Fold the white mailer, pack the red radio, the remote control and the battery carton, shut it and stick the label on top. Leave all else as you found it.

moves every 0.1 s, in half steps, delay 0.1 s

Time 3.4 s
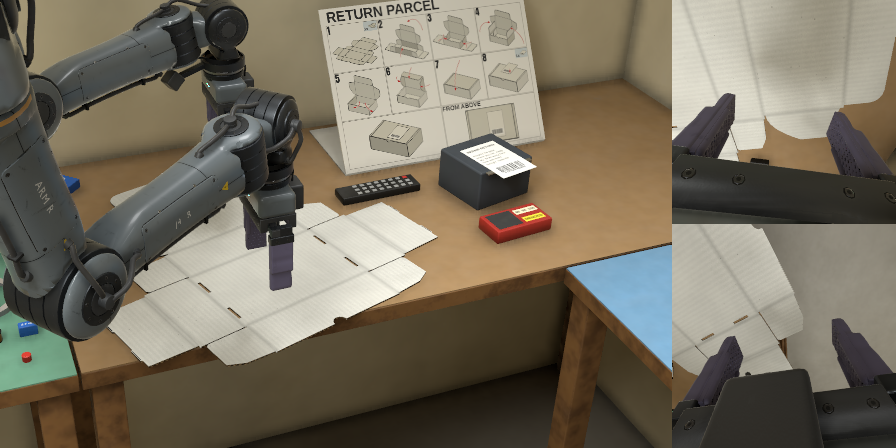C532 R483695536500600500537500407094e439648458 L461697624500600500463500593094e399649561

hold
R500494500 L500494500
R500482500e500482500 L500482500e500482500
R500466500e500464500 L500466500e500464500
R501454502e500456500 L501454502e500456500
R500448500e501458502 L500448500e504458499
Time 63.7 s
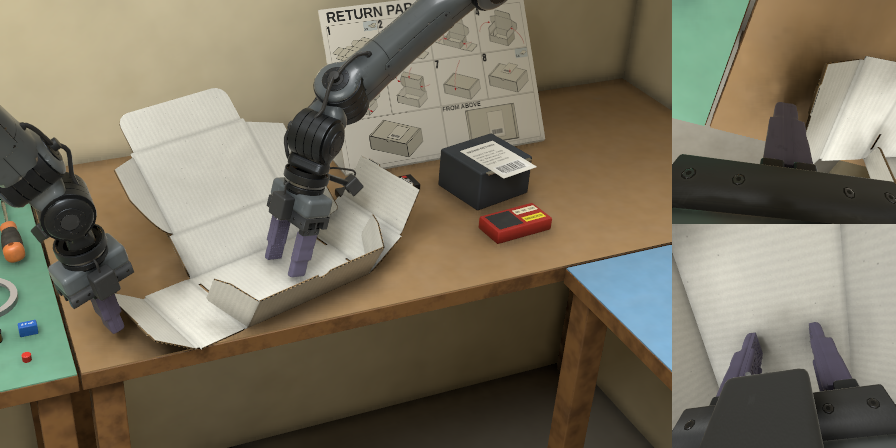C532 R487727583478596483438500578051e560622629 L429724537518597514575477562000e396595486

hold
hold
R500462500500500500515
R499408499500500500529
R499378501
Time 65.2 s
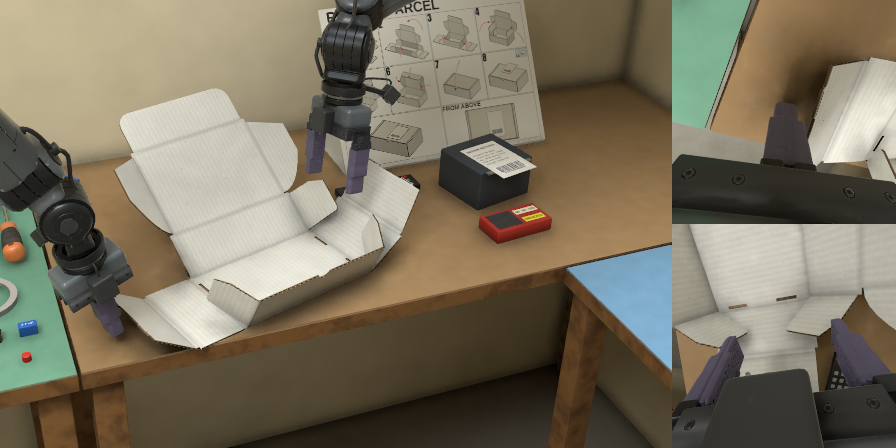C532 R505703609492598482437508577093e577607646 L429724537518597514575477562000e396595486

hold
R500508500
R500516500
R500518500
R501516499
R507510493
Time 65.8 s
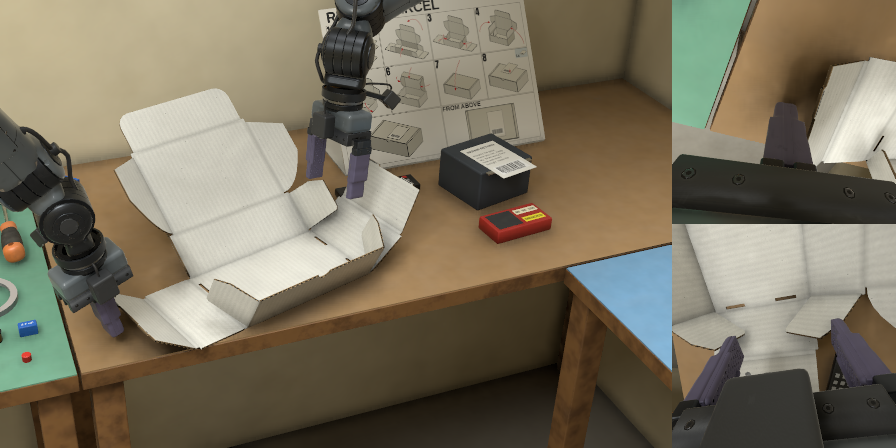C532 R505706609492598483437508577093e577608645 L429724537518597514575477562000e396595486

R513504485499498499500
R517504478
R519506476499500499500 L500500497
R519506476497500497500
R517506475
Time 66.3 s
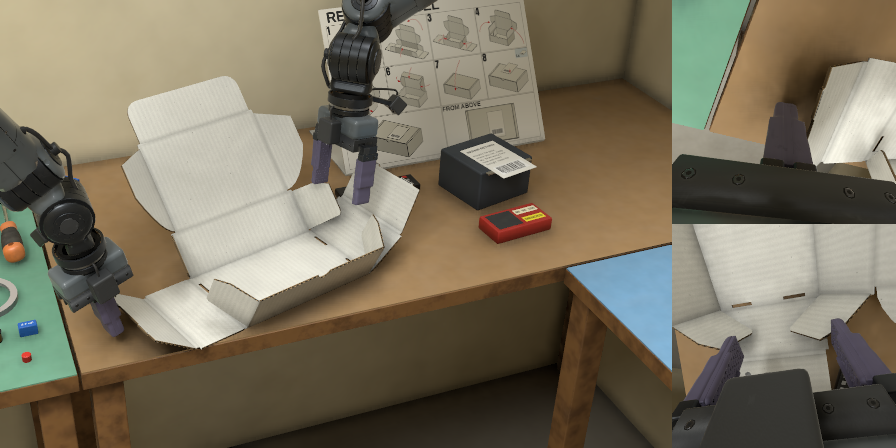C532 R509707605492598483437508577093e580608644 L429724537518597514575477562000e396595486

R517510475499500499500
R519514476500500503495
R512516484503500511500
R503518494505500515500
R500514500503500511500
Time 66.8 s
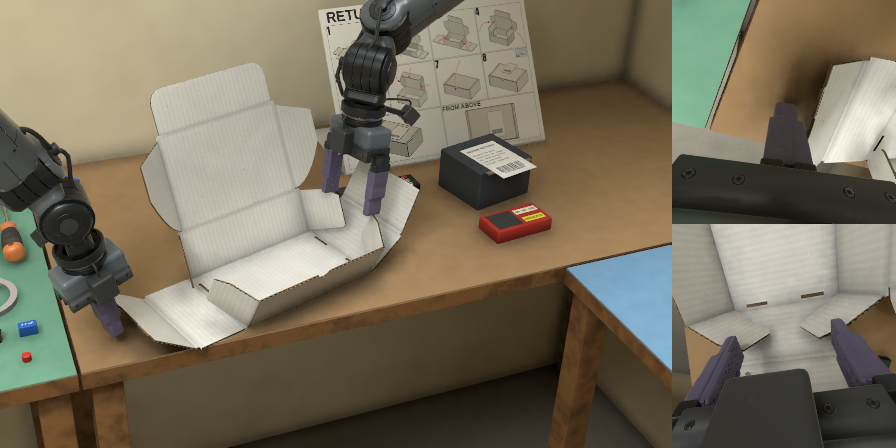C532 R512708601487598485437504577091e584607642 L429724537518597514575477562000e396595486

hold
hold
hold
hold
hold
R500508494497500500500 L502492513507504493500
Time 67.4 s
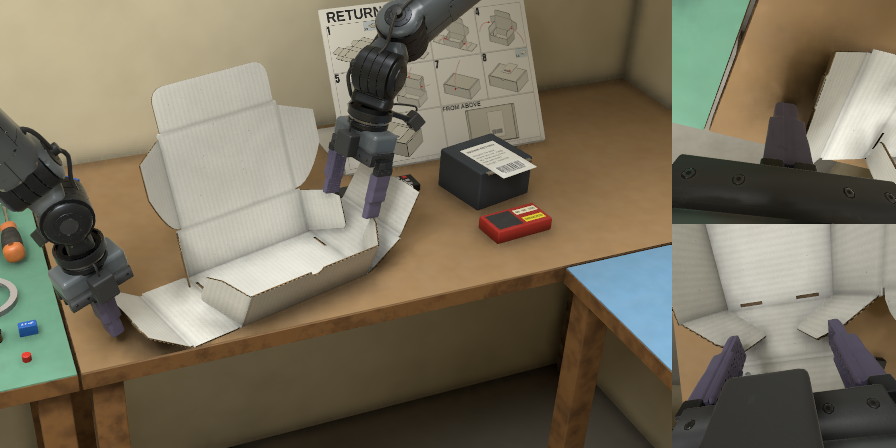C532 R512709601482598487437499577087e587606642 L429724537518597514575477562000e396595486

R500508494496502502500 L506484527513506482500
R500508494496502504500 L513478528519504476500
R501508493496502504500 L524474524521502473500
R501508493495502503500 L534466525524502476500
R501508490496502502500 L538462526527502482500
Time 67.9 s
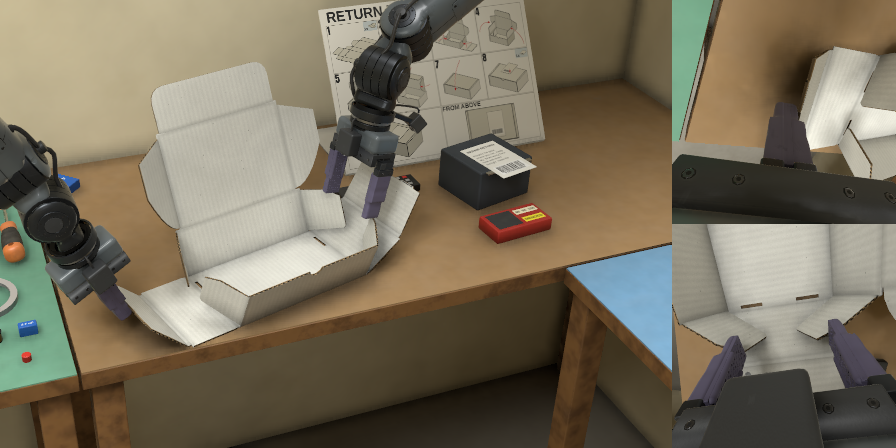C532 R512709601479597484438499578087e588604642 L433719544536589528571455554000e395593483

R500508492497502503500 L534460519529500486500
R500508492496502504500 L525462514528500487510
R500508492496502504500 L519468512529504489500
R500508492496502504500 L518474516531504490530
R500508492495502503500 L519482517531504490500
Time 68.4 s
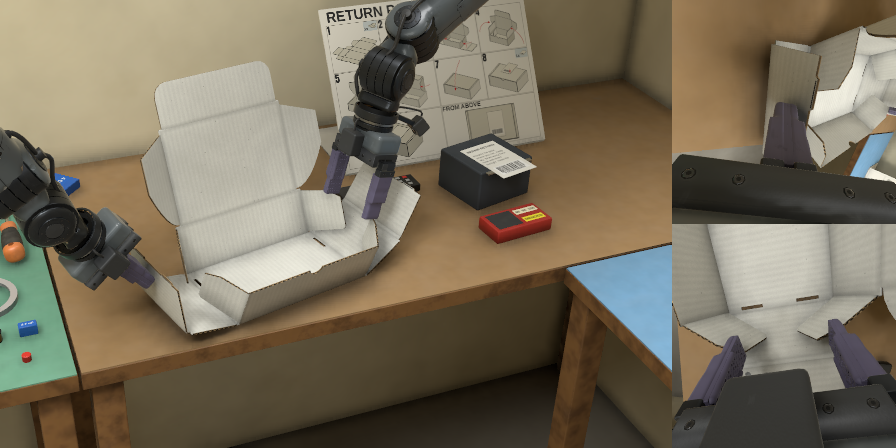C532 R512709601476595482439499579087e590604642 L440709549547573549565434537003e396592477

R498508490495502503500 L521492519528504493540
R498506493496502504500 L521498522524504497500
R498506493496500504497 L522500523520502502521
R498506493496500504500 L527500527519502506500
R500508494496500504500 L530500527515500511503
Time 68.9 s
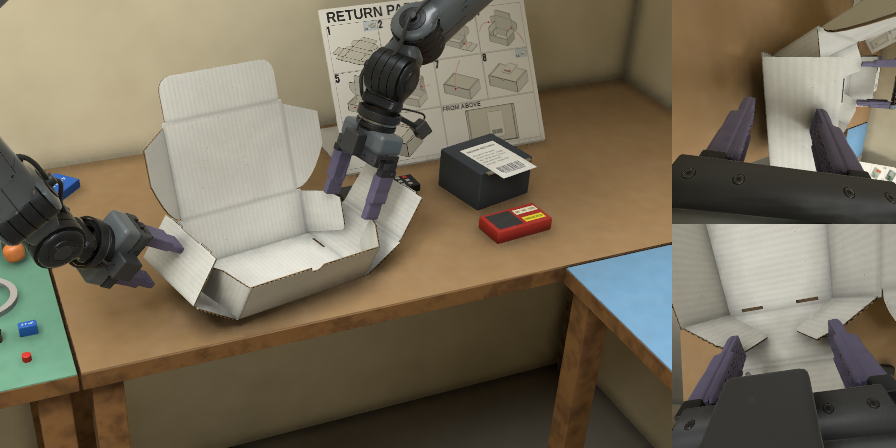C532 R512709600472594479439500579087e591603642 L446707556551558563564425518060e400597478

R500508494496500504500 L531500528513500512500
R501508493496500504500 L533500529515500511500
R501508496496500504500 L536498532515500511500
R503508494496502504500 L536496532512498511505
R500508494496502504500 L534508528505498510500
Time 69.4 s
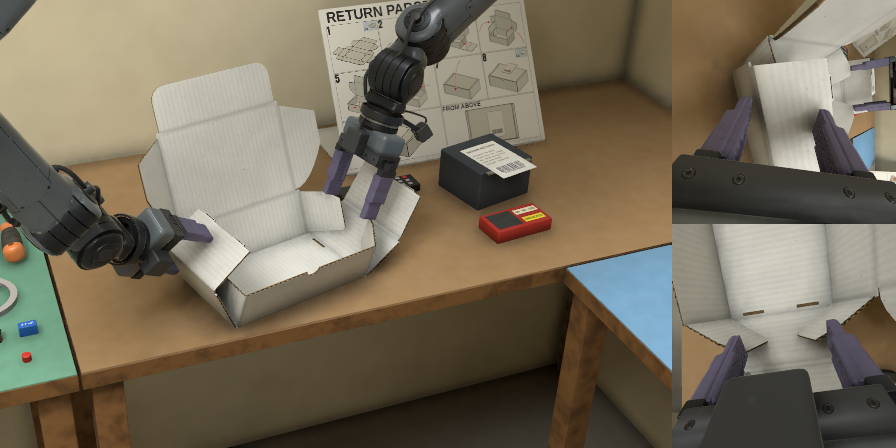C532 R511709600469592476439500579084e592602642 L454706563546554570571430508063e404602480

R501506493497500503489 L529520521499496507500
R498508490 L516516512
R494504492499500501493 L506508503
R491504489
R492506490499500499494
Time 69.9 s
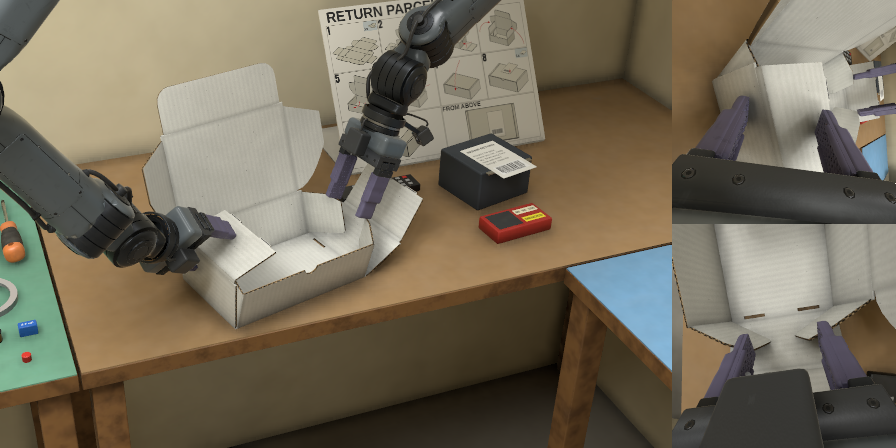C532 R511709599466591475439499579065e592602641 L460709568541555572574434508068e407607482

R491506489
R492508490500500500493
R491510489
R494510489499500499491
R492512490
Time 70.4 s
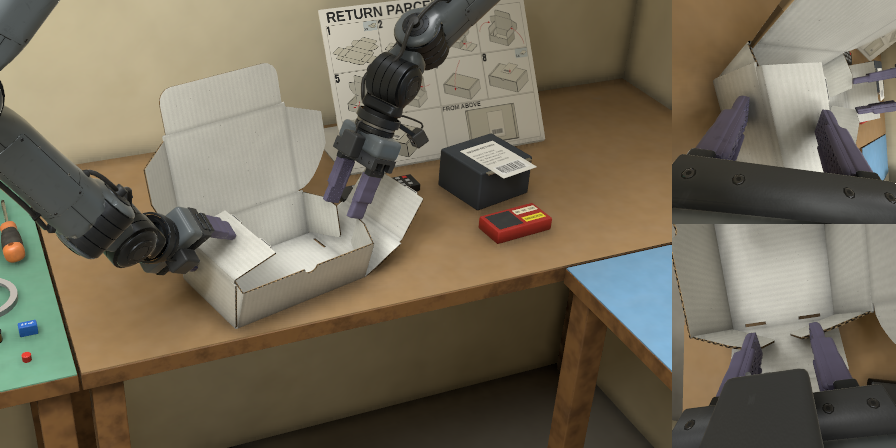C532 R508709598466591475439500579044e591604641 L460709568541555572574433508068e407607482

R495512493500500500492
R498514493
R500512494500500497492
R500514494500500497500
R498514496e489506501
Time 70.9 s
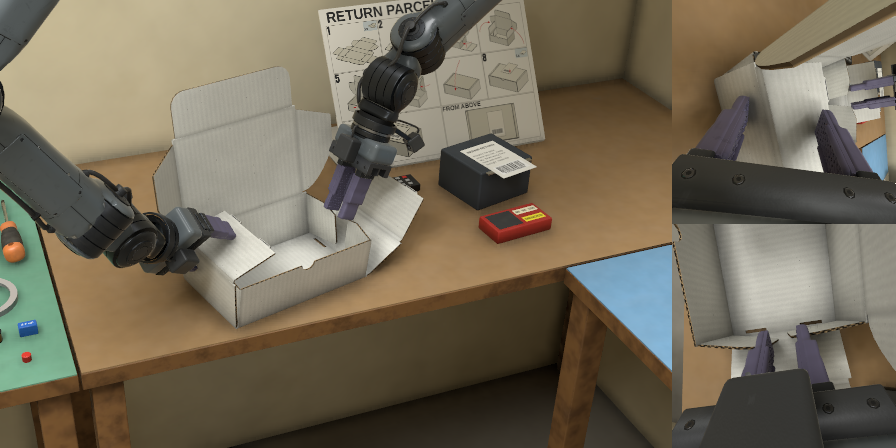C532 R507711596466591474439500579024e589606640 L460709568541555572574433508068e407607482

R498516496
R501518496
hold
hold
R503518497500500497495
R503520497
